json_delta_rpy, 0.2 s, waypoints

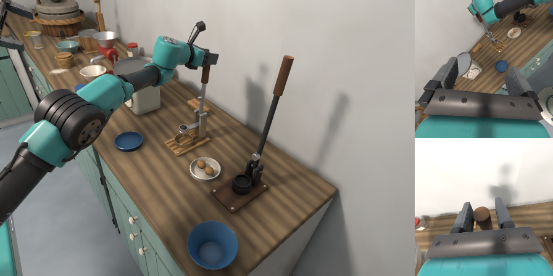R 928 111 370, 96 7 -29, 7 -100 0, 43. L 394 291 485, 86 -32 -39, -50 -60 -62, 94. Camera 361 -639 747, 48 61 -63, 81 -58 6

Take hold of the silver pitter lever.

{"right": {"position": {"x": -0.1, "y": 0.7, "z": 0.0}, "rotation": {"roll": 0.0, "pitch": -0.1, "yaw": -0.1}, "grip": 0.24}, "left": {"position": {"x": -0.1, "y": -0.1, "z": 0.0}}}
